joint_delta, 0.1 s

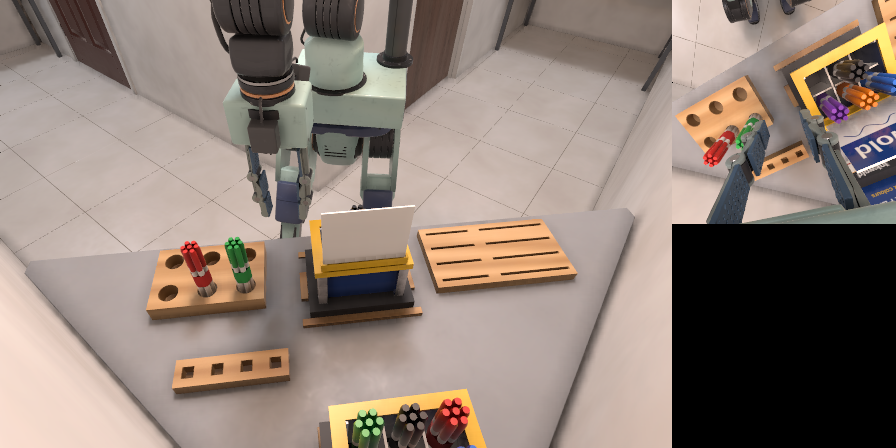R joints 9 17 8 108 -2 54 -2, 473 -15 214, 0 1 -100, -3 100 1, 44. Torso joints 362. Base. Camera 887 119 625, -68 -9 -73, -13 99 0

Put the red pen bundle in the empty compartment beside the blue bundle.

R531533472459501507500500 B500500500
